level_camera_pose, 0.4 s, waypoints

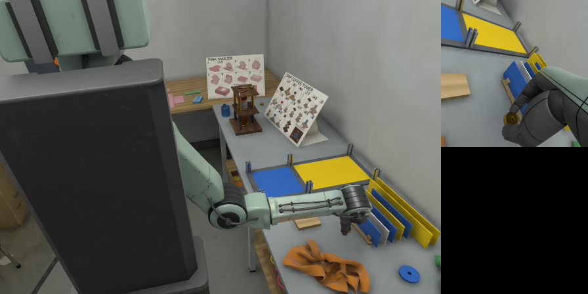R 378 806 699, 0 100 0, 60 0 80, 11, tips 20 34 149, 21 75 150, 8 53 78, -14 50 70. Base. Camera 885, -4 54 84, 100 7 0
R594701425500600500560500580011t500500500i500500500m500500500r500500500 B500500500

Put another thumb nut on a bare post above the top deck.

R604679427500600500560500580000t501512497i502489496m500501498r500503497
